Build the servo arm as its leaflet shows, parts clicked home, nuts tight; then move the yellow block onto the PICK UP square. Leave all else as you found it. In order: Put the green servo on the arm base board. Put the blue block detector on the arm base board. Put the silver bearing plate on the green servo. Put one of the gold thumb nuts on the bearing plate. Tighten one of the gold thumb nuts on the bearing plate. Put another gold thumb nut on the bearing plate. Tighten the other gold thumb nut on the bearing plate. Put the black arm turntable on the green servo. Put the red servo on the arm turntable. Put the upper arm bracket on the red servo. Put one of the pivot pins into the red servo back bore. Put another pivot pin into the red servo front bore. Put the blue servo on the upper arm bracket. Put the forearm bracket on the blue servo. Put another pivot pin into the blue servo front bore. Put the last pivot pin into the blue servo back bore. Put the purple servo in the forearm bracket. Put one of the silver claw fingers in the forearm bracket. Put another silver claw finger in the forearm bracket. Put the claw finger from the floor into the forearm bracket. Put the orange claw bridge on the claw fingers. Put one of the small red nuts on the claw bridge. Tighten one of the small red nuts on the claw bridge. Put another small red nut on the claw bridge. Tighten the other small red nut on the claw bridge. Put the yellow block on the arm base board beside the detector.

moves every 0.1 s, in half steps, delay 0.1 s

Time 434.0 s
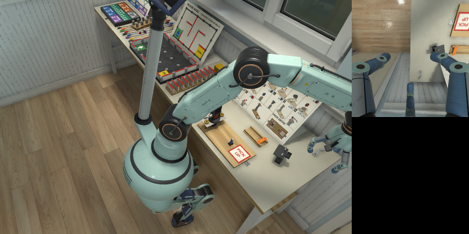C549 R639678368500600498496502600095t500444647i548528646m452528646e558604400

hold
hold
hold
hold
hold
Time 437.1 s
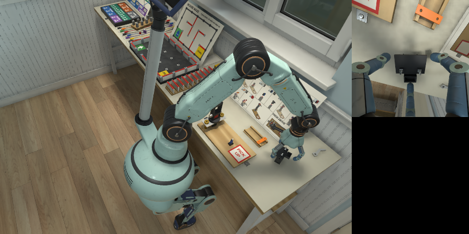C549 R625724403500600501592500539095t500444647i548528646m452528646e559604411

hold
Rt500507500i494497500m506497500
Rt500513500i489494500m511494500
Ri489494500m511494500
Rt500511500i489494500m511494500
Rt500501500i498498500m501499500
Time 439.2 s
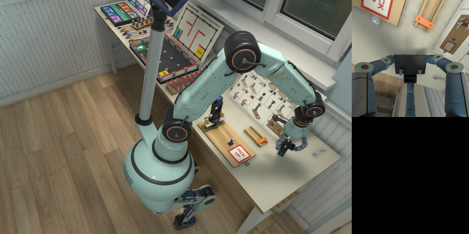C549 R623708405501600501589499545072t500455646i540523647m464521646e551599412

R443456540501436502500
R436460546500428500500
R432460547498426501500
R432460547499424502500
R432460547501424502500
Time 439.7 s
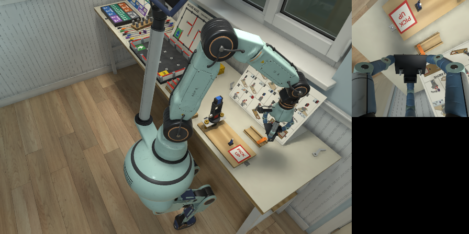C549 R608697415500600500551500586072t500455646i540523647m465521646e532591415

R433458549501424502500
R433458549501424502500
R432460547501424504500i487488497m508494498
R432460547501424504500
R434458549501426502500
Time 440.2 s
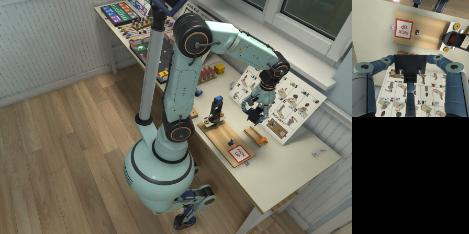C549 R587684429499600499474500596072t500455646i540523647m464521646e512587413

R433458549501424502500
R432458547501424502500
R432460547501424504500
R433460549501424504500
R433458549501426504500
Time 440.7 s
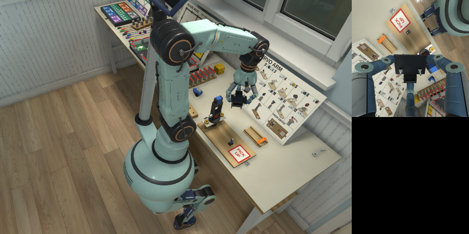C549 R568673442499600498416501555072t500455646i540523646m464521646e497586403

R436460546501430504500
R443466540501436504500
R457478532501450502500
R473494522501468502500m507495499
R487514512501484502500
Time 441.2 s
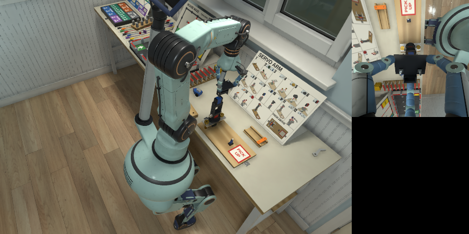C549 R554665453500600497400500500072t500455646i540523647m464521646e497588390

R495528505
R499530502501500502500
R500524500
R500512500
R500504500
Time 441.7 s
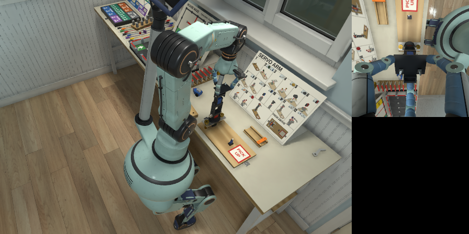C549 R552671454499600497400499496072t500455646i540523647m464521646e499588390

hold
Ri488487497m507496499
hold
hold
R498500501501500498500
R498504501503502497500
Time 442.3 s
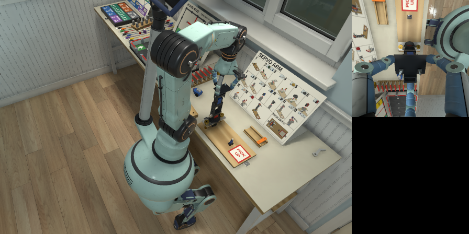C549 R552671454499600497400499496072t500455646i540522646m464521646e499588391

R498508499
R500512500
R500518500
R500522500
R500520500
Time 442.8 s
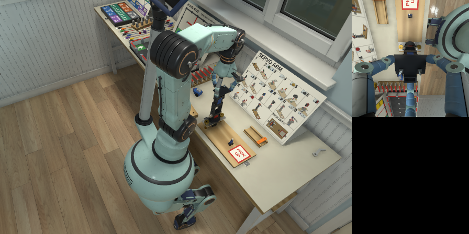C549 R552674454500600498400500497072t500455646i540522646m464521646e498588390

R500518500
R500514500
R500512500m505495499
hold
hold
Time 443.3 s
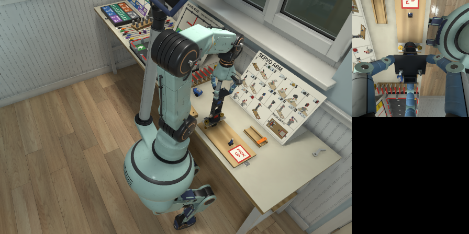C549 R552678454500600498400500497072t500455646i540522646m464521646e499587391

R500500500
R500494500
R500494500
hold
hold
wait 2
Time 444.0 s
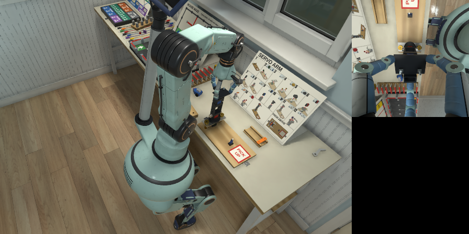C549 R552677454500600498400500497073t500454647i541523647m464521646e499588391

Rt500506499i494494499m503498499
Rt500499500i500500501m501500500
Rt500498500i502501500m498501500
Rt500496500i503502500m496502500
Rt500493500i506504499m490505500
Rt500493500
Rt500497500i503502500m494504500
hold
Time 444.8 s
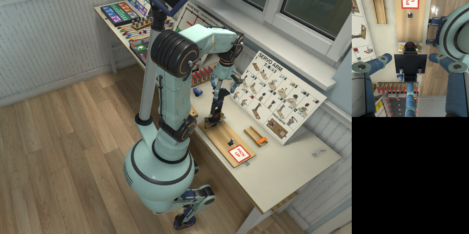C549 R552677454500600498400500497090t500447647i546526646m455525647e499588391

Ri499500500
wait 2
R500480500
R500462500
R498454501500502500500
R497456503500506500500t500506500i495497500m505497500
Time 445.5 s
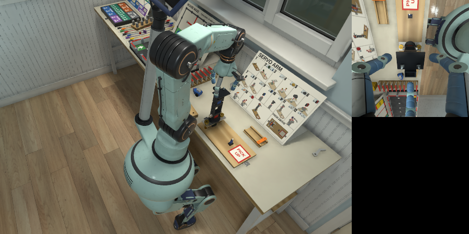C549 R552672454500600499400500497090t500447647i546527646m454527646e498588390

R493472506498518499500t500512500i489494500m510494500
R489490511493532498500t500512500m510494500
R483502521490548494500t500512500i490494500m510494500
R478510527490564492500t500512500i490494500m510494500
R474512528491572490500t500512500i490494500m510494500
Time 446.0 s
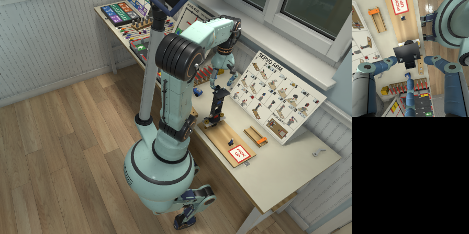C549 R549667457503600493404504527064t500461647i535520647m465520647e502588388

R474512528491574488500t500512500i490494500m510494500
R474512528492574486500i490494500m510494500
R473512530491576484500t500505500i496497500m504498500
R473512530493576483500t500504500i496497500m505497500
R473512530495574481500t500504499i496498499m504498499
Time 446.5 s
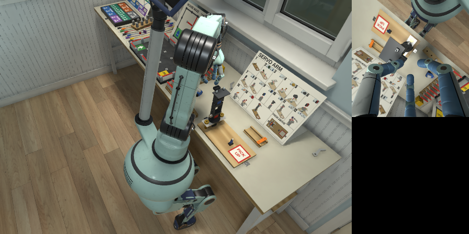C549 R541670465508598482446520582035t500475647i522513647m477513647e513588394

R473512530494572479500t500511496i486492494m514492494
R473512530496574476500t500504498i495498498m505497498
R473512530497574474500t500498501i501501501m499501501
R472512528497572474500
R475512530498570471500
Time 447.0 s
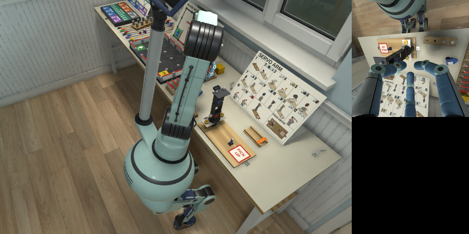C549 R535673472513595472508527596019t500482645i515509644m485509644e519587407

R475512530498570469500
R473512530499570467500
R473512530499570465500
R473512530501568465500
R472512528502566462500
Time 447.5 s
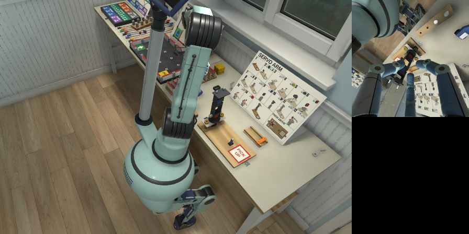C549 R527676480519589459577513563028t500478647i519511646m481511646e520589423

R472512528502564460500
R475514530502562460500
R478522527503556464500
R481534522504546468500
R485554514502532477500
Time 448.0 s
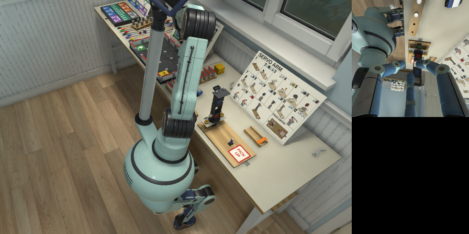C549 R520681488523583449597480512028t500478647i519511646m481511646e518593439

R492576508502520485500
R497594505
R501604502
R500604500
R500600500
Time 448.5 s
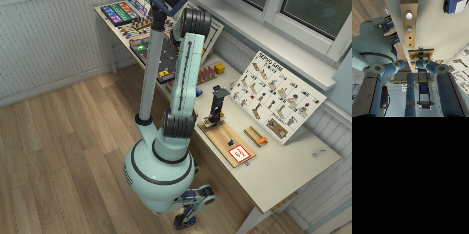C549 R518705489525581447595470499028t500478647i519511646m481511646e516599454

R500580500
R500556500
R500528500
R500508500
hold
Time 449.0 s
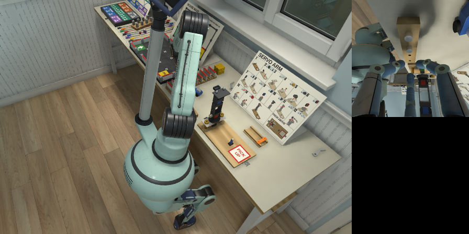C549 R518721489525581447596471499028t500478647i519511646m481511646e516606464

hold
hold
R498514499
R496528499
R496536501
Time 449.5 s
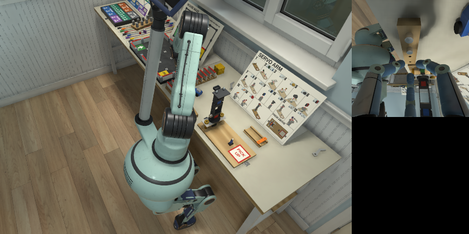C549 R518722489525581447596471499028t500478647i519511646m481511646e516607464

R498534501
R500528500
R499518498
R500510500
hold
